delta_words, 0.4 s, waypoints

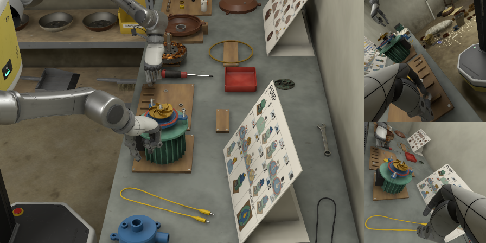R -145 1020 1255, 0 100 0, 76 0 65, 13, tips 15 30 134, 16 71 135, 7 47 81, -11 43 72. L -165 1218 1913, 0 100 0, 7 0 100, 5, tips 17 -36 122, 18 -67 123, 7 -48 71, -11 -45 63. Base. Camera 1246, -2 59 81, 100 4 0

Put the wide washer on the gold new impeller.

R right 0 close 1t500500500i500500500m500500499r500500500 L right 5 up 37 near 31 ccw 5 close 5t501495499i501505499m500500501r500501501 B500499500
